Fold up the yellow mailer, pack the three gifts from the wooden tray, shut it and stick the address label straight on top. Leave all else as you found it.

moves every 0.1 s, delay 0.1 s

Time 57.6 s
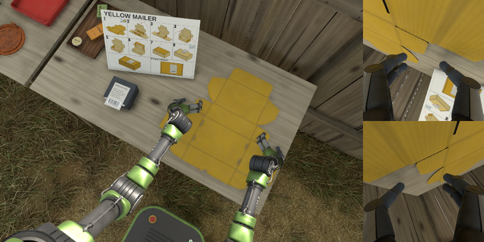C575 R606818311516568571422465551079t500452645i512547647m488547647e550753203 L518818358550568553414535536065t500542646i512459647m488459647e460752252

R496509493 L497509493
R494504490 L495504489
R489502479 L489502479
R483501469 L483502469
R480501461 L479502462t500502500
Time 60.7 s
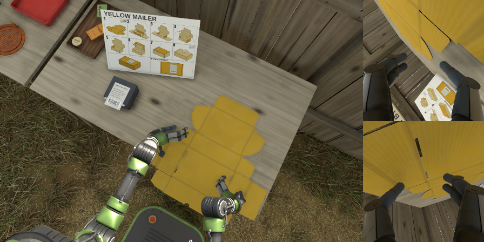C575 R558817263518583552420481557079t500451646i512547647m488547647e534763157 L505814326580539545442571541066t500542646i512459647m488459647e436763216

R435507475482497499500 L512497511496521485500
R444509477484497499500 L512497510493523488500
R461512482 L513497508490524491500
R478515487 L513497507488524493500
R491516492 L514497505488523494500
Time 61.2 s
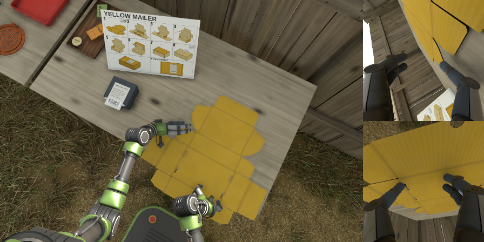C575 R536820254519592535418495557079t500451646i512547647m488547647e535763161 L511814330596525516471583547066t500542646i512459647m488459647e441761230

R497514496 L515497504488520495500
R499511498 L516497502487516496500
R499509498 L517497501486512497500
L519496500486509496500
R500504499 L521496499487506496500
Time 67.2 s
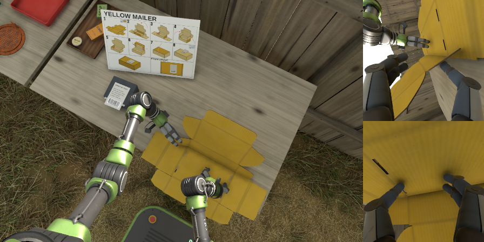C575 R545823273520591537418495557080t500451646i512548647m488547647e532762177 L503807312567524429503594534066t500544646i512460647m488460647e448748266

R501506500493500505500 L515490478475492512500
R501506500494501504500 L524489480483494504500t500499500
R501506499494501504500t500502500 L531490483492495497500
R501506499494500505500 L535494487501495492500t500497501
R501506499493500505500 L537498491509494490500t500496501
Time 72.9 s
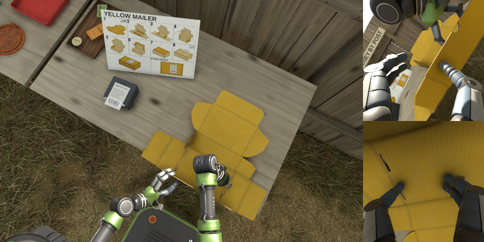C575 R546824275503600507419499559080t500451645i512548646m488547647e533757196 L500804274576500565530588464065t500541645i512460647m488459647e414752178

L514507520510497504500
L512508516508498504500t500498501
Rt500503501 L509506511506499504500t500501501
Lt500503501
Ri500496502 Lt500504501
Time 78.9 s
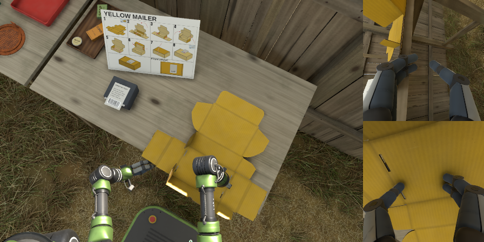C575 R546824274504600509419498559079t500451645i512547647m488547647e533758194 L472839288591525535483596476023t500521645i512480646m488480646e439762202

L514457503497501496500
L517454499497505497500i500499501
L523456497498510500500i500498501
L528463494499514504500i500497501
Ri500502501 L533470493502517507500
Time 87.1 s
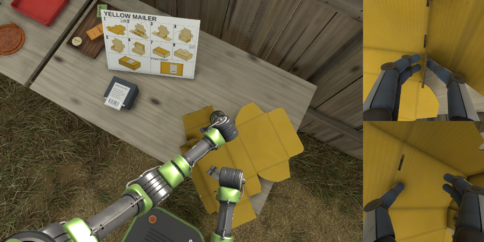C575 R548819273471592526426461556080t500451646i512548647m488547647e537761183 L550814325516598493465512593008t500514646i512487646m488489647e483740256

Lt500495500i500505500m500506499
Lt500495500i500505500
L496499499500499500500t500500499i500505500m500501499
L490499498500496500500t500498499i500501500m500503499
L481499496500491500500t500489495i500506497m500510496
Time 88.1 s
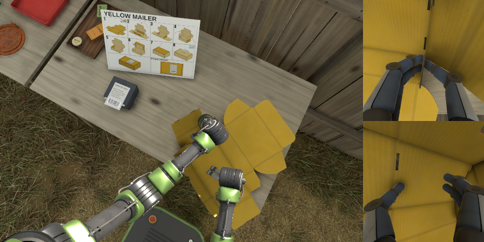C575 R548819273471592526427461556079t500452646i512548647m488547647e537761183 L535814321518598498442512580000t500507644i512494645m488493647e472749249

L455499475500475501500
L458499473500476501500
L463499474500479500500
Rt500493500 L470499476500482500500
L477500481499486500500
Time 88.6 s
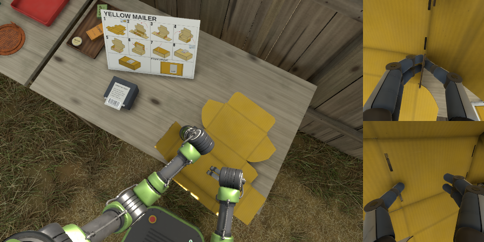C575 R548819273471592526427461556080t500451646i512548647m488547647e537761183 L520814312518598503421512560000t500507644i512494646m488493647e463756240

L484500485499489501500
Rt500494499 L490500490
hold
hold
L500499499500499500500
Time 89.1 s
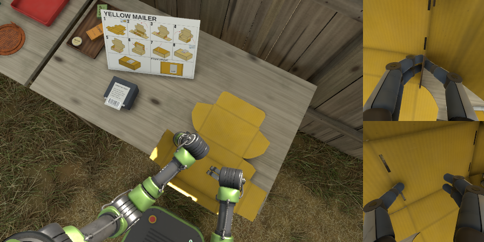C575 R548819273471592526427461556080t500451645i512548647m488547647e537761183 L514814307517599505414512550000t500507644i512494645m488493647e458758236

Rt500494500 L500499499t500478488i500517492m500522488
hold
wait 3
Rt500494501 L498501495501501499500
L496503491502502499500
L494505488502502499500
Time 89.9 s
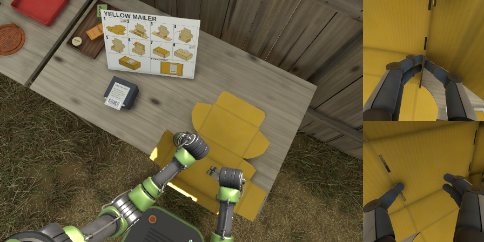C575 R548819273471592526427461556080t500451645i512548647m488547647e537761183 L514814306517598505414512550000t500508644i512494646m488494647e457759235

L494506487503501499500
Rt500495500 L493509487503500498500
L493511487504500498500
L493513487503500498500
L493515488503500499500
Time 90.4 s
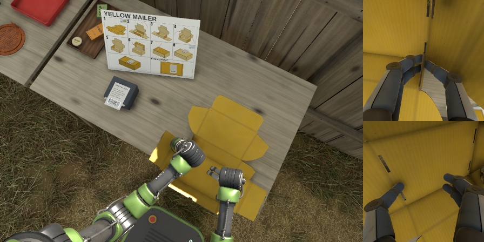C575 R548819273471592526427461556080t500451646i512548647m488547647e537761183 L512815303520598510415512551000t500507644i512493646m488494646e453760230

L494516490502500499500t500479488i500518489
L494517491502500499500
L496518494
L497518496
L499518498t500481490i500520489
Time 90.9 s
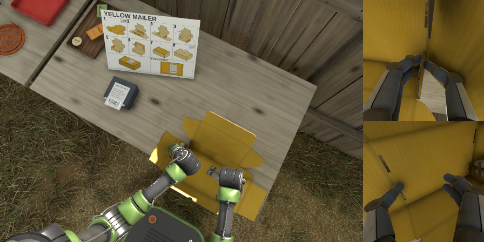C575 R548819273471592526426461556080t500451646i512548647m488547647e537761183 L510820299522596514415512552000t500506643i512492647m488493646e448762225

Rt500496499 L500517500
L501514501
hold
Lt500479488i500519490m500521490
hold
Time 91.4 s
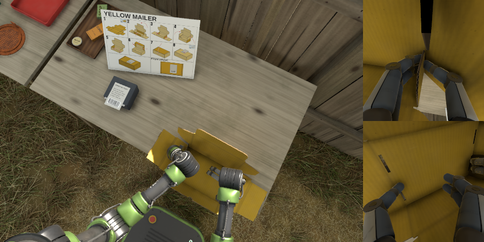C575 R548819273471592526426461555080t500451645i512548647m488547647e537761183 L510823298522596515415512552000t500506643i512492647m488493646e448762225

Rt500496500
hold
R500501499
R501494498
R504485497500499502500
R512479495502496504500t500498501
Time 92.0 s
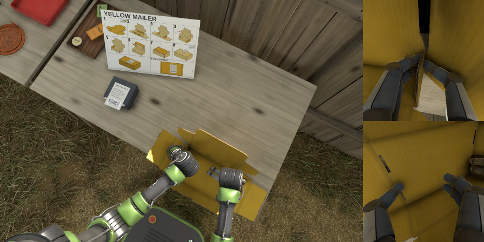C575 R548819272471592526427461555082t500449645i512548647m488547647e537761183 L510823299522596514415512552000t500505642i512491647m488493646e448762225

R522478492504492507500t500503501
R532481490506489510500t500504500
R540484488508487513500
R546488488510484514500
R549490488512482515500
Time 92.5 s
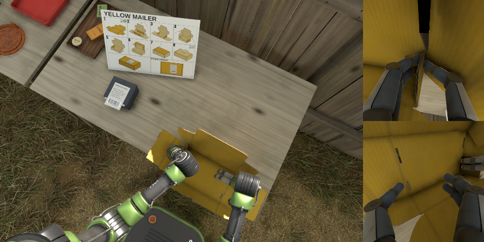C575 R557811269459587527426450545080t500451646i512548647m488547647e540761181 L510823299522596514415512552000t500505642i512491647m488493646e448762225

R549492490516479514500
R547494493519476513500
R543496497523474511500
R536498501527473509500
R525501507530473509500
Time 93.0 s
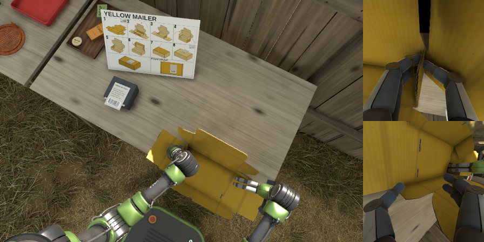C575 R575807266434570528430430510080t500451645i512548647m488547647e548760183 L510823299522596514415512552000t500505642i512491647m488493646e448762225

R512503512531475509500
R495504514526480510500
R482503513520486511500
R477502503510493509500
R477500492501498508500
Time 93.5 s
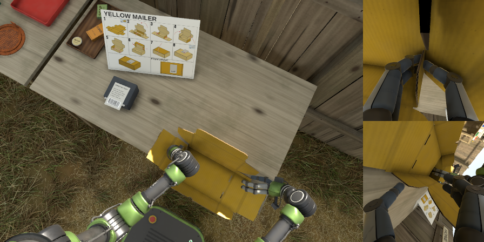C575 R578808269417548527445426461080t500451645i512548647m488547647e555757186 L510823299522596514415512552000t500505642i512491647m488493646e448762225

R478499485493504509500
R477498484487508512500
R473498488485510515500
R469498493485510518500
R466498501489509518500t500502501
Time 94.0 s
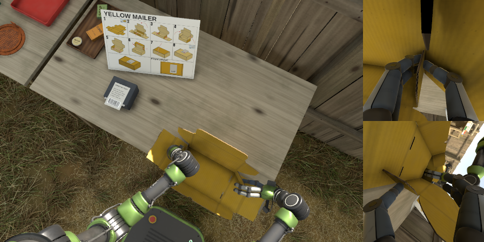C575 R567807265411537528456415472081t500450645i512548647m488547647e550760182 L510823299522596514415512552000t500505642i512492647m488493646e448762225

R466499508494508516500
R468500515500507511500
R471501519506507507500
R475501523511507501500t500503500
R481502524514507497500
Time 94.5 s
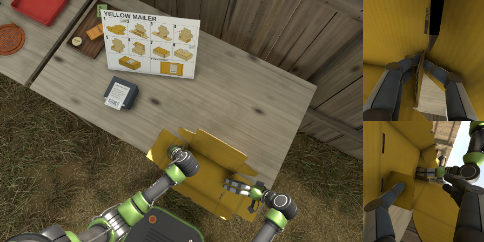C575 R555806269410522537469407479080t500451646i512548647m488547647e546761179 L510823299522596514415512552000t500505642i512491647m488492646e448762225

R488502523515507493500
R492502520514507491500
R496502513510506493500
R498501507
Rt500499500
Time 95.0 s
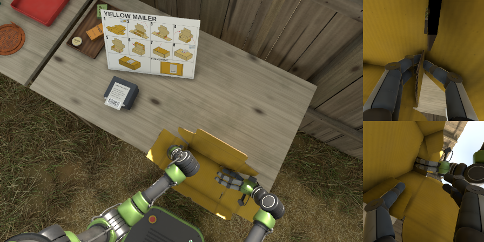C575 R551807277415522548459415466078t500453646i512548647m488547647e542762175 L510823299522596514415512552000t500505642i512491647m488492646e448762225

hold
hold
Rt500498500
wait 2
R500501502
R500502503t500498499
hold
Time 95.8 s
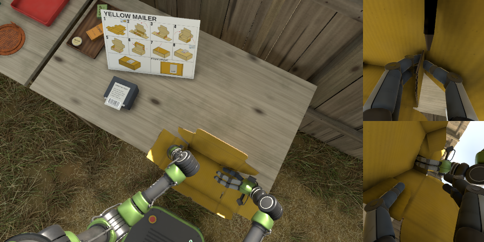C575 R551807277416522550458416466079t500452646i512548647m488547647e542762175 L510823299523596514415512552000t500505642i512491647m488492646e448762225

hold
hold
R494497482494506491500 L499505500
R490493464489512483500 L499502500
R492491453486516478500 L499499500
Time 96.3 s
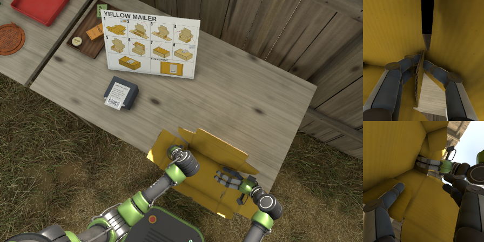C575 R551807277417524550456416467080t500451645i512548647m488547647e541762174 L510823299522596514415512552000t500505642i512491647m488493646e448762225

R499491452486517478500 L499497500
R508495452486516479500t500501501 L500496500
R514498452485516479500 L500496499
R517501451484517481500
R517503451484519484500
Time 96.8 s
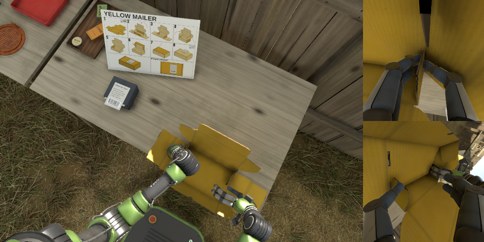C575 R552806256444560558426432499080t500451646i512548647m488547647e525761149 L510822299522597514415512552000t500505643i512491647m488492647e448762226

R515506452484522488500 L499500499
R511509454486525492500 L499502499
R505512459488529500500 L499505500
R499515466491533508500 L499508500
R491514478496535516500 L500510500
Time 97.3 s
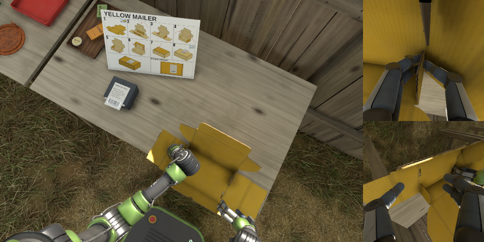C575 R558809240470576558424444533080t500451646i512548647m488547647e520758138 L510822299522597513415512552000t500505643i512491647m488492647e448761226

R484512490501535520500 L500511500
R480506503507529519500 L500510500
R480500514511521513500
R487492522512506500500
R495487526512492486500
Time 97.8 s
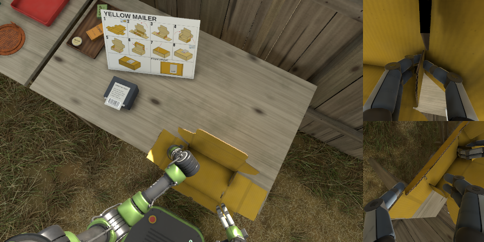C575 R552812236480569570458430557080t500451646i512548647m488547647e517755131 L510823299522596514415512552000t500505642i512491647m488493647e448761226

R498485528511485479500
R497486528510483478500
R492487528510486484500
R486487527511490491500
R479488524510495500500t500503500
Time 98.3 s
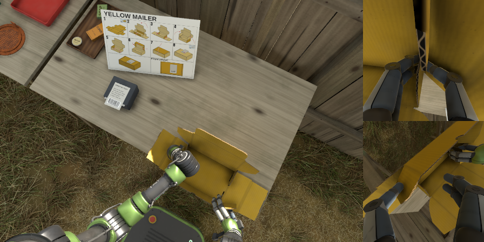C575 R550807246484562577436434539082t500449646i512548647m488547647e523755129 L510823299523596514415512552000t500505642i512491647m488493647e448762226

R473488520509500508500
R470492514506506517500
R469496508503509522500t500504500
R472503503499511524500
R475508499496511523500
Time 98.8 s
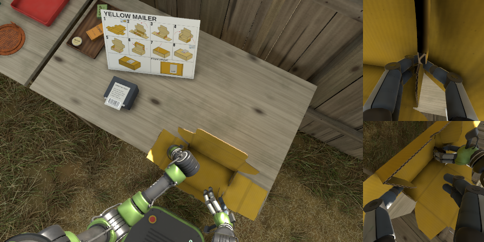C575 R539803254478550584448421533080t500451646i512548647m488547647e528756128 L510823299523596514415512552000t500505642i512491647m488493647e448762226

R480512497494509519500
R484513496493507513500
R489512496494504508500
R495507498497505506500
R508492505501518512500t500499500
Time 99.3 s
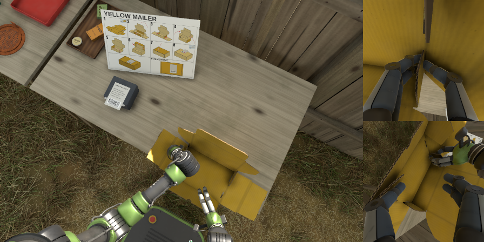C575 R532807253477551583468415543078t500453646i512548647m488547647e530756129 L510823299523596514415512552000t500505642i512491647m488493647e448762226

R523477511505534521500
R534468511506545527500t500498500
R540467506506550529500
R543470497504549525500
R545474489501547521500t500498500
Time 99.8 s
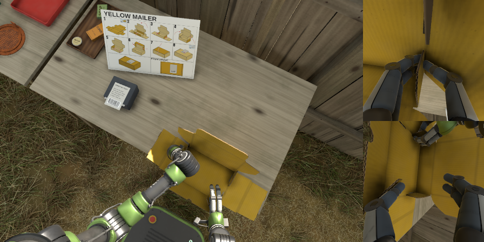C575 R543798255506543590517411542079t500452646i512548647m488547647e527755128 L510823299523596514415512552000t500505642i512491647m488493647e448762226

R541477485502548525500t500499500
R535480485504550531500
R526485487505550536500
R520490488504548538500
R514495490502545539500
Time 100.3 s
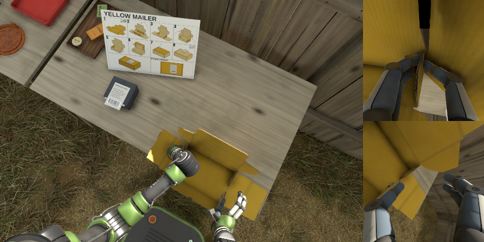C575 R558790250542550576565425514080t500451646i512548647m488547647e524755127 L510823299523596514415512552000t500505642i512491647m488493647e448762226

R511500490500543539500
R509504491499542540500
R508506492498541540500
R507509493497542541500
R505510494496541540500
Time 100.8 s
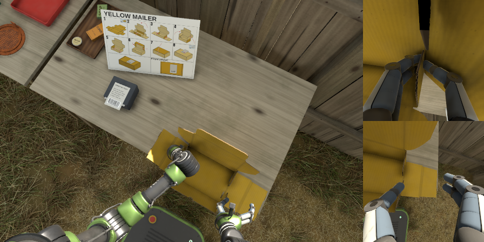C575 R563790245546575548588469464080t500451646i512548647m488547647e522757133 L510823299523596514415512552000t500505642i512491647m488493647e448762226

R503508496496530529500
R501505498498517517500
hold
hold
R500500501
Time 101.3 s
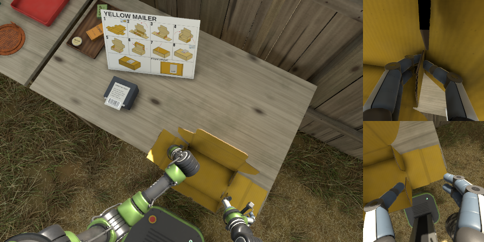C575 R564793243530591530575498434080t500451646i512548647m488547647e521759139 L510823299523596514415512552000t500505642i512491647m488493647e448762226

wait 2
Rt500491500i500508500m500509500
Rt500474497i500525497m500527497
Rt500458488i500544488m500540490
Rt500459484i500544483m500545482
Rt500469484i500528486
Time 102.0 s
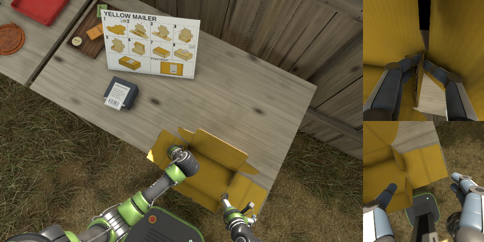C575 R564793243530591530574498433126t500428643i512571645m488571645e521759139 L510823299523596514415512552000t500505642i512491647m488493647e448762226

Rt500484489i500515490m500517489
Ri500507495m500506495
Rt500498498
R500501501499503502500t500504503i500496502m500496503
R501506500498514513500t500503502i500498502m500498502
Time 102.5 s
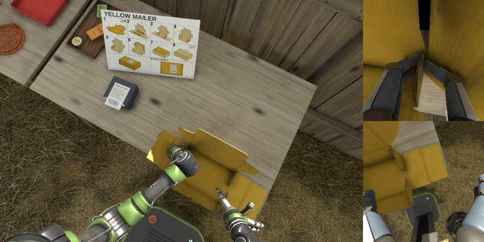C575 R564793243530591530574498433126t500398628i512602629m488601629e521759139 L510823299523596514415512552000t500505642i512491647m488493647e448762226

R501511499496526525500t500509507i500494505m500494505
R501516499496536535500t500501501i500499501m500499501
R500519501496540541500t500507505i500493505m500494504
R498521503497540543500t500498498i500501499m500500499
R497523505498540544500t500502501i500501499m500500499
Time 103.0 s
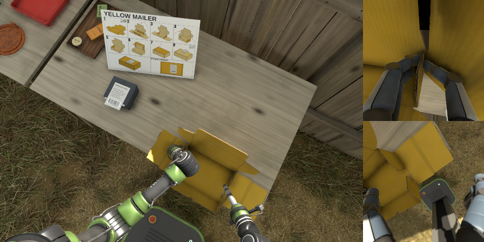C575 R563798242502598519540517410126t500405633i512596634m488595634e521760146 L510823299523596514415512552000t500505642i512491647m488493647e448762226

R495525506500539543500t500508504i500496502m500496502
R494526508501539543500t500498498i500500499m500501499
R493527510503538543500
R492528511505537543500m500503498
R491529512506537543500
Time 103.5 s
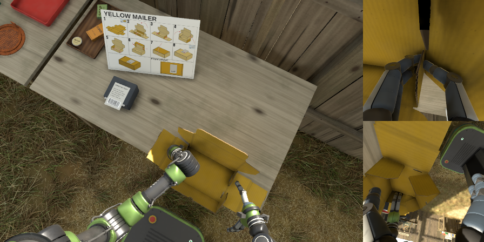C575 R560807244461587529481523405126t500405632i512595633m488595633e520760149 L510823299523596514415512552000t500505642i512491647m488493647e448762226

R489529513507535542500
R482527514508527534500
R477524516508517523500
R486515522507509513500
R500506529505503508500
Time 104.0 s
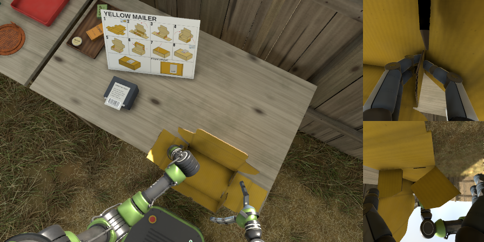C575 R554817250440556557435508424126t500404631i512597632m488596632e518760148 L510823299523596514415512552000t500505642i512491647m488493647e448762226

R511499533503499505500
R515496533501495504500
R511495527500491503500
R506495521500487503500
R498497515500484502500
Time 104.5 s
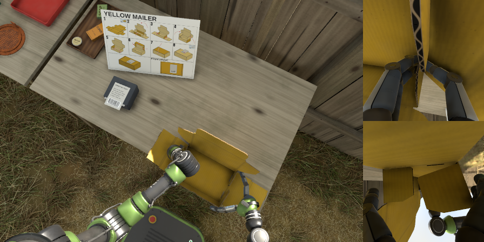C575 R556818262435548559436506424126t500404631i512597632m488597632e527762156 L510823299523596514415512552000t500505642i512491647m488493647e448762226

R493498511500483501500
R493499507500487500500
hold
hold
Rt500498499
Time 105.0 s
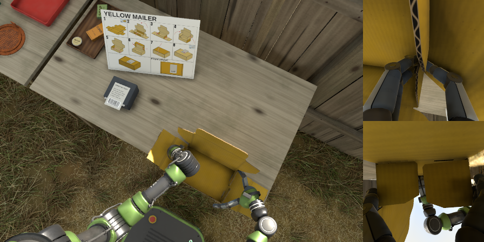C575 R554817266424546546451505413126t500404631i512597632m488597632e534763164 L510823299522596514415512552000t500505642i512491647m488493647e448762226

hold
Rt500498499
Ri500495503
L500506500
Rt500503503i500498502m500497502 L500503499
Rt500505504i500499501 L501501499
Rm500496502 L502499499
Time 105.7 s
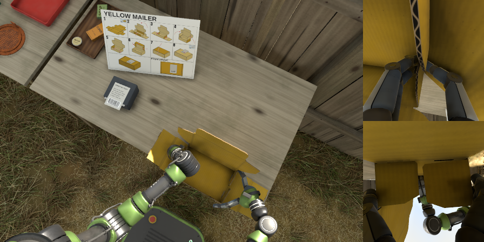C575 R554817266424546545452505413126t500400630i512593635m488597632e535763165 L510823299522596514415512552000t500505642i512491647m488493647e448762226

R498500500t500504502m500497502 L501498499
Rt500502501
Rt500503502i500498501m500498502 L500499499
Rm500497502
hold
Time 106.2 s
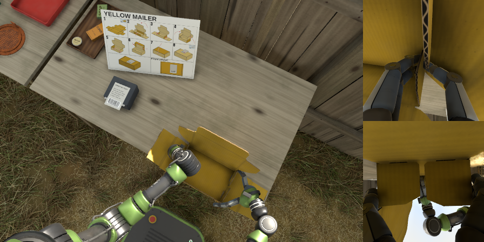C575 R554817266424547545451505413126t500403631i512592635m488595633e534763164 L511823299522597514415512552000t500505643i512491647m488493647e448762226

Rt500504503i500498501m500496502
Ri500498501 Lt500484492i500515493m500515493
Rt500504503 L500500498t500495498i500505498m500505498
Rt500504503i500498501 L501499498t500501500i500499500m500499500
L502497498t500502500i500498500m500498500
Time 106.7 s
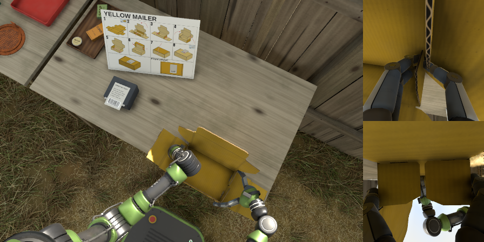C575 R554817266424547545451505413126t500404632i512590636m488592634e534763164 L511823299522597514415512552000t500506643i512490647m488493647e448761226

L501493498t500503500i500498500m500497500
L500485498500499500500t500504500i500497500m500496500
L497475498t500512501i500491499m500489500
Rt500502501 L495462497t500513502i500493499
Ri500498501 L491454494499499499500t500509501
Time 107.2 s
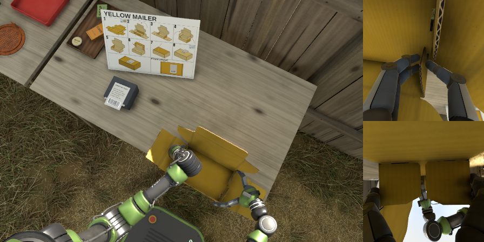C575 R554817266424547545452505413126t500406633i512589637m488592635e534763164 L511817298522597514415512551014t500515644i512483647m488486647e448761226

Rt500502501i500499500m500497502 L483454483496496492500t500503501
Rt500502501i500498501m500496502 L473462470491492484500
Ri500498501 L462473457486487476500
Rt500503502i500496503m500496503 L452483450481483472500
Ri500495503m500497502 L440493452478480471500
